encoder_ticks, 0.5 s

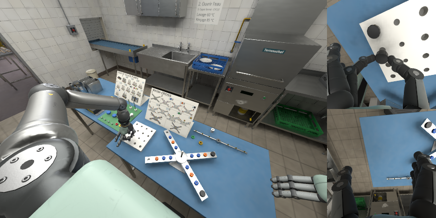R joints 138 63 -133 131 -78 16 62, 397 -322 336, 0 0 -100, 0 100 0, 126, tips 0 -75 145, 23 74 147, 0 74 147, -23 74 147. L joints 85 74 -121 97 -59 -6 -92, 380 496 66, -8 3 -100, 91 -41 -9, 23, tips 0 22 145, 23 -87 141, 0 -19 147, -23 -89 140. Torso joints 915. Base. Head 30 43. Camera 126 43 787, 63 37 -69, 50 -86 0
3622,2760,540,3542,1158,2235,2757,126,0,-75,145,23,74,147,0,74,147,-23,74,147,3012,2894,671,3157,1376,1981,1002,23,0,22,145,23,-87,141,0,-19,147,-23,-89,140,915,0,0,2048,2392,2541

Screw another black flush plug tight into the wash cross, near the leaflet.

3622,2760,540,3542,1158,2235,2757,126,0,-75,145,23,74,147,0,74,147,-23,74,147,3026,2787,734,3235,1289,1964,1186,8,0,17,144,23,-85,142,0,-12,145,-23,-92,138,915,0,0,2048,2392,2541
